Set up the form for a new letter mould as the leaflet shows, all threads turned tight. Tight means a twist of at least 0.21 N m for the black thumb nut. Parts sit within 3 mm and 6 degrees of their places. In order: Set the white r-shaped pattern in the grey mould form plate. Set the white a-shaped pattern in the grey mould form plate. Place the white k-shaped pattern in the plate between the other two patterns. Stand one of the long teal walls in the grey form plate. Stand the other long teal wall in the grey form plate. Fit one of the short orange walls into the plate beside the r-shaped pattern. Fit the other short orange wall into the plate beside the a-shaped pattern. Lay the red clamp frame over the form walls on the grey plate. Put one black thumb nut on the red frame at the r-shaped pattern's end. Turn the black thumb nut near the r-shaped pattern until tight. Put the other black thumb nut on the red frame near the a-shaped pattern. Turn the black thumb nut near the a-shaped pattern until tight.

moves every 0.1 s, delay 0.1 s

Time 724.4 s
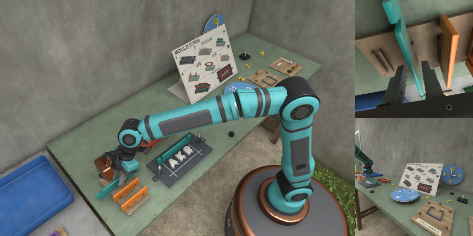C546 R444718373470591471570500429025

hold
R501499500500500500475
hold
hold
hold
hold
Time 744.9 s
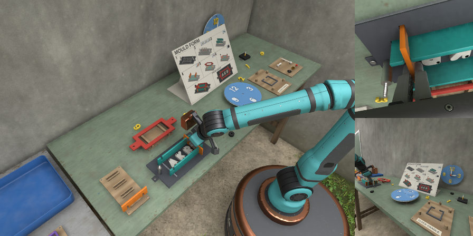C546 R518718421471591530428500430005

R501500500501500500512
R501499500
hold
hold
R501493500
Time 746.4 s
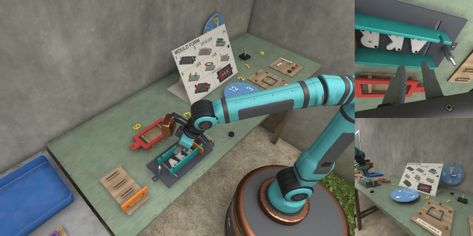C546 R498702396461592502481494402024

R457494449509461502500
R456498448509461501500
R457500447506460499500
R457504448502461499500
R459507449497462499500
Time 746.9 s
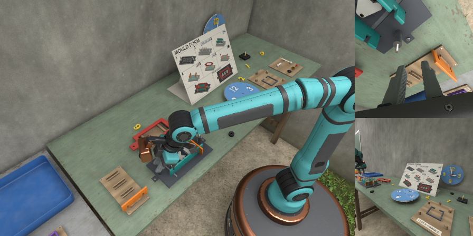C546 R480701376463592491533504406024

R463509454495468500500
R471510462495475501500
R480509473496483502500
R488507484497489502500
R494504492498494502500
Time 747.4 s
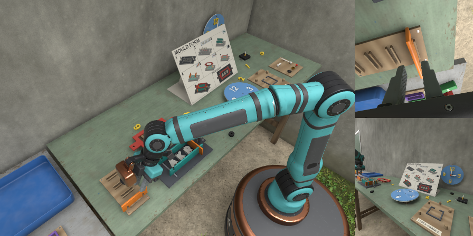C546 R467706360470591473567500426024

hold
hold
hold
hold
R499504498
R497510496
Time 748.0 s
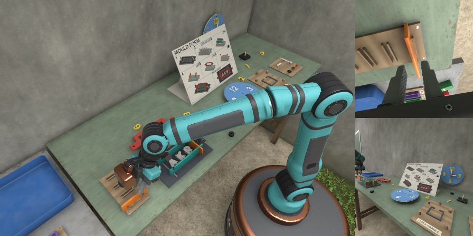C546 R465707358470591471570501429024

R495518494
R493521493
R494520493
R495518493
R497513495
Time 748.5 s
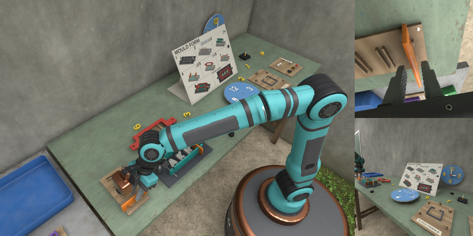C546 R462716356470591471570500429024

R498508497
hold
hold
hold
R501498500500500500476
hold
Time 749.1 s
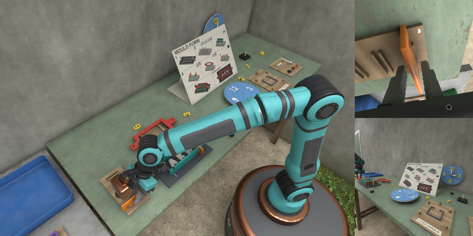C546 R461718355470591471570500429024

hold
hold
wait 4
R502491500500501500500
R503483502500503499500
R507474508501510498500
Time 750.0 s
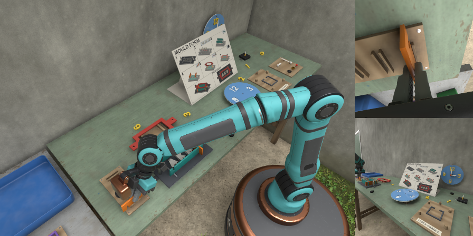C546 R461717355470591471570500428005

R512471515503518497500
R517469522503528497500
R521469527503534498500
R524471531501537499500
R525473532499538499500
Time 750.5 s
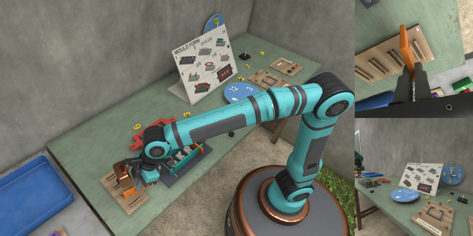C546 R466707361467593482547500412005

R526477533497538499500
R526480533496538498500
R528485533496538498500
R528488534497539499500
R530494536500539499500
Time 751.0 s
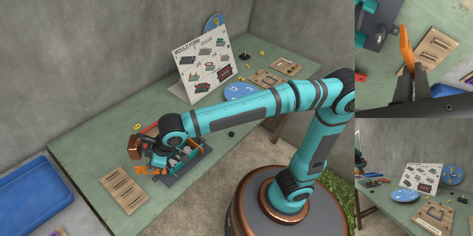C546 R477697375463593499492495400005

R530500537504538499500
R527510534507536500500
R523517529508532502500
R516521521507525503500
R511520514504518503500
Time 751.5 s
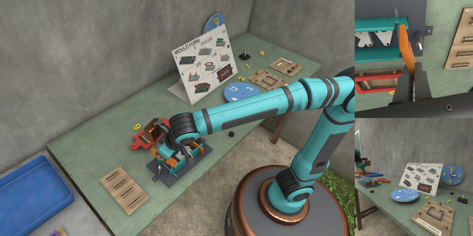C546 R489700391469592524438499422005

R506515507502510502500
R504510503
R502504500
hold
hold
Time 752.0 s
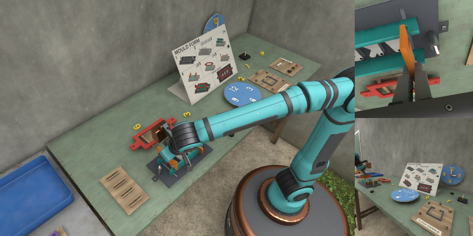C546 R491705394470591530429500430005

R501499500
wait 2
R501501500
R502503500501500500500
R502505500
R501505500
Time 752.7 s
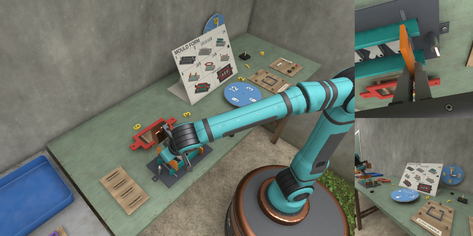C546 R491707394470590531429500430005

R501505500
R501505500
R501505500
R501505500
R501506500
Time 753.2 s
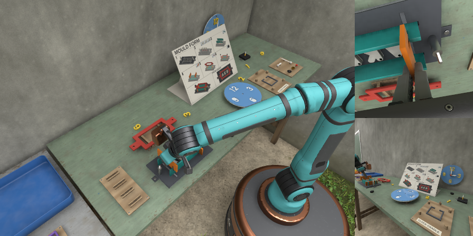C546 R491710394470590531429500430005

R502506500
R502505500
R502505500
R501505500
R501505500
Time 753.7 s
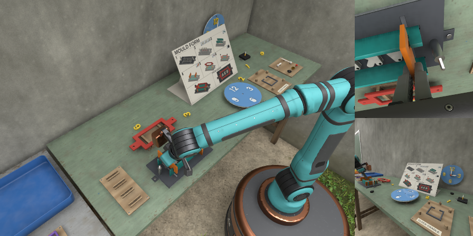C546 R491712394470590531429501430005

R501505500
R501505500
R501505500
R501505500
R502505500
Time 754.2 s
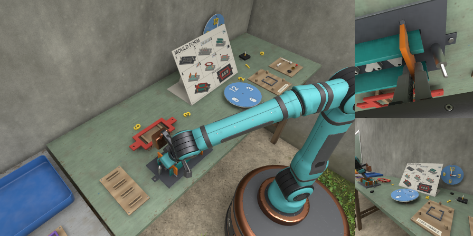C546 R491715394470590531429501430005

R502505499
R501505499
R501505500
hold
hold
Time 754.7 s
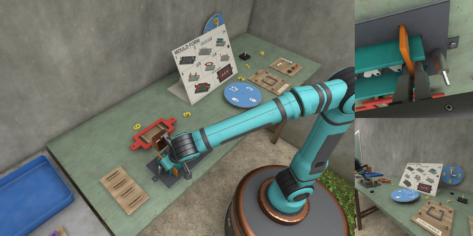C546 R491718394470590531429500430005

R501500500
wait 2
R501500500500500500512
R501498500
R501490500
R501479501
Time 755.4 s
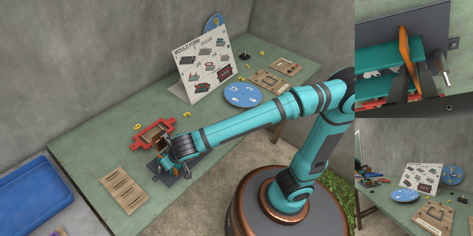C546 R491718394471591530429501430017

R500472506499494499500
R498471514497486498511
R495475524495476497500
R493480533494469498531
R491484538495464499500
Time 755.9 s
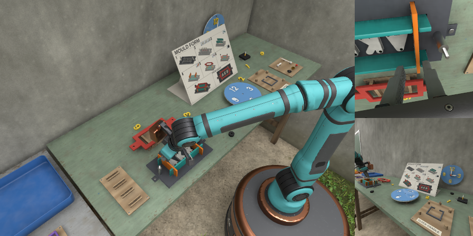C546 R489708400468593519447499415049

R491488541499462501540
R491491542504461501533
R492495543508461500530
R492498544509461499500
R491501543509461499500
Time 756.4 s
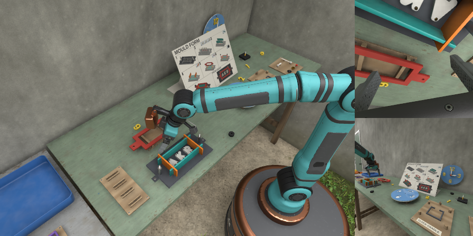C546 R485704417463593503495502400110

R491503542505461499500
R491506540500462499500
R491509537495464500500
R490511533492467501500
R491512525493473502500
